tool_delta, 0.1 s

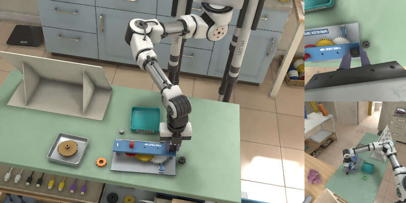R 139 1070 800, 0 100 0, 100 0 7, 26. Base. Camera 2008, 4 72 69, 100 -6 0

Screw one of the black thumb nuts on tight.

R499499500501500555474 B500500500
